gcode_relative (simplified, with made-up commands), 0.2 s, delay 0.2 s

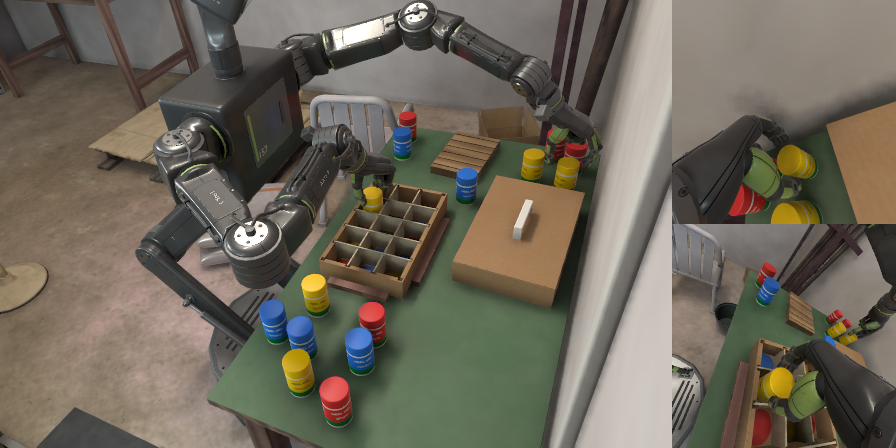R 329 15 78, 0 1 -100, 36 93 1, 40, tips 15 19 124, 24 74 126, 6 74 125, -10 42 56, -22 41 51. L 707 263 84, 1 0 -100, -96 -26 -1, 59, tips 15 -10 124, 24 -84 125, 6 -84 125, -10 -40 66, -22 -39 59. Base. Camera 750 -857 821, -39 65 -65, 89 44 -10

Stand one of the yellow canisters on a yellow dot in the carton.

T1 G91 G1 X0.0 Y0.0 Z0.0 A0.0 B0.0 C0.0 S25.3
T2 G91 G1 X0.3 Y-0.4 Z-2.5 A0.0 B0.0 C0.0 S59.0
